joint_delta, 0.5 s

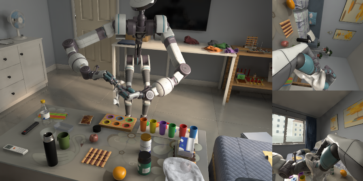R joints 62 68 -50 104 -3 25 98, 697 -224 379, 18 82 -55, 72 28 64, 12, tips 21 35 153, 23 81 155, 9 54 93. L joints 75 23 -74 80 19 29 158, 727 -192 357, -20 -81 56, -83 44 34, 0, tips 14 -53 153, 26 -63 155, 9 -56 79. Torso joints 347. Camera 2145 -167 967, -91 7 -41, 6 100 3

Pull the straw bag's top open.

R543494459497466490538499t500500500i500501500m500500500 L501500499501500499500500t511467485i506533483m500500500
